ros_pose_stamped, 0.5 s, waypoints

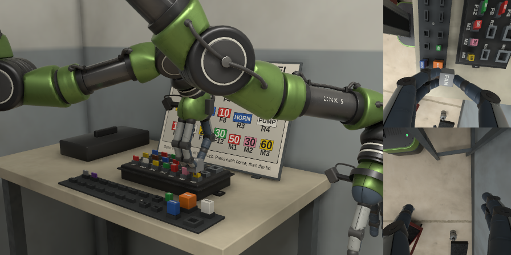R 493 -550 6, 0 0 -100, 100 0 0, 126, tips 0 -75 146, 12 74 147, -12 74 147. L 441 -198 111, -4 0 -100, 100 3 -4, 20, tips 0 18 144, 12 -19 147, -12 -20 146. Base. Camera -225 -773 376, 73 64 -22, 66 -75 -1
right_pose: {position: {x: 0.4930, y: -0.5501, z: 0.0062}, orientation: {x: -0.707, y: -0.707, z: 0.000, w: 0.001}}
right_gripper: {position: 0.1261}
right_thumb: {thumb_x: 0.0000, thumb_y: -0.0748, thumb_z: 0.1456}
right_index: {index_x: 0.0115, index_y: 0.0736, index_z: 0.1467}
right_middle: {middle_x: -0.0115, middle_y: 0.0736, middle_z: 0.1467}
left_pose: {position: {x: 0.4411, y: -0.1984, z: 0.1113}, orientation: {x: -0.695, y: -0.719, z: 0.014, w: 0.017}}
left_gripper: {position: 0.0204}
left_thumb: {thumb_x: 0.0000, thumb_y: 0.0182, thumb_z: 0.1436}
left_index: {index_x: 0.0115, index_y: -0.0191, index_z: 0.1466}
left_middle: {middle_x: -0.0115, middle_y: -0.0196, middle_z: 0.1459}
base: {forward: 0.0000, left: 0.0000, turn_left: 0.000}

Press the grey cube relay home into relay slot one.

right_pose: {position: {x: 0.4930, y: -0.5507, z: 0.0059}, orientation: {x: -0.707, y: -0.707, z: 0.001, w: 0.001}}
left_pose: {position: {x: 0.5435, y: -0.1194, z: 0.1111}, orientation: {x: -0.695, y: -0.719, z: 0.010, w: 0.014}}
left_gripper: {position: 0.0059}
left_thumb: {thumb_x: 0.0000, thumb_y: -0.0081, thumb_z: 0.1303}
left_index: {index_x: 0.0115, index_y: 0.0068, index_z: 0.1356}
left_middle: {middle_x: -0.0115, middle_y: 0.0036, middle_z: 0.1365}
base: {forward: 0.0007, left: 0.0003, turn_left: 0.000}
